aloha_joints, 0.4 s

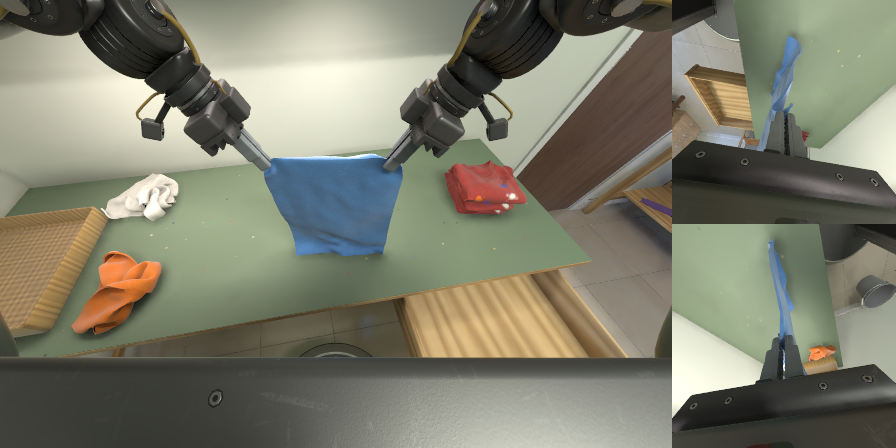R joints 117 35 -87 120 -66 25 102, 448 -99 1117, 5 44 -90, -100 8 -1, 5. L joints 114 40 -83 120 -71 27 98, 451 133 1116, 4 -44 -89, 99 11 0, 3. Torso joints 695. Base. Head 0 54. Camera 122 0 1381, 58 0 -81, 0 -100 0
[1.991, 0.697, -1.449, 2.094, -1.237, 0.464, 1.719, 0.03, 2.040, 0.617, -1.519, 2.093, -1.151, 0.437, 1.774, 0.04, 0.695, 0.000, 0.000, 0.000, 0.001, 0.951]

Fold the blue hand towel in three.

[1.917, 0.626, -1.542, 1.956, -1.255, 0.368, 1.574, 0.00, 1.961, 0.550, -1.609, 1.957, -1.172, 0.351, 1.628, 0.04, 0.695, 0.000, 0.000, 0.000, 0.003, 0.950]
